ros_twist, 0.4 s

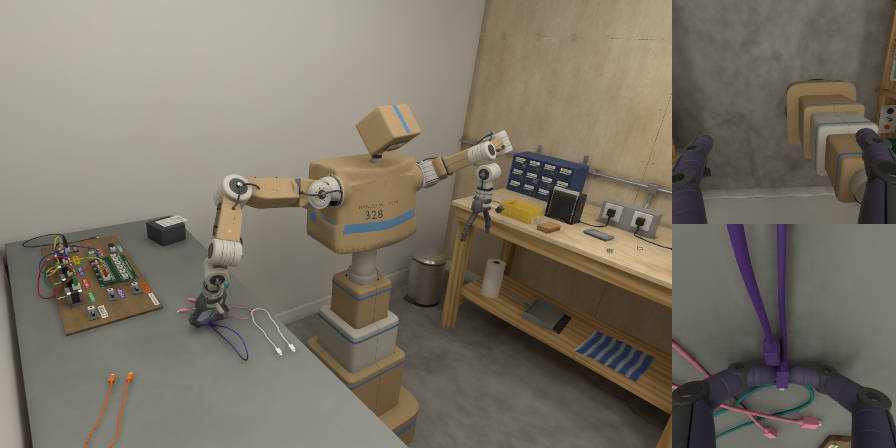R 59 -683 1, -34 -1 -94, 6 -100 -1, 8, tips 0 -13 131, 0 11 131. L 313 262 195, 0 0 -100, 0 -100 0, 126, tips 0 75 146, 0 -74 147. Base. Camera 1154 -1080 814, -72 58 -38, 60 79 6

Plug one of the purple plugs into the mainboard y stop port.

right_twist: {linear: {x: 0.000, y: 0.000, z: 0.000}, angular: {x: 0.00, y: 0.00, z: 0.00}}
right_gripper: {position: 0.000}
right_thumb: {thumb_x: 0.000, thumb_y: 0.029, thumb_z: -0.027}
right_index: {index_x: 0.000, index_y: -0.050, index_z: -0.040}
left_twist: {linear: {x: 0.000, y: 0.000, z: 0.000}, angular: {x: 0.00, y: 0.00, z: 0.00}}
left_gripper: {position: 0.126}
left_thumb: {thumb_x: 0.000, thumb_y: 0.000, thumb_z: 0.000}
left_index: {index_x: 0.000, index_y: 0.000, index_z: 0.000}
cmd_vel: {linear: {x: 0.000, y: 0.000}, angular: {z: 0.000}}
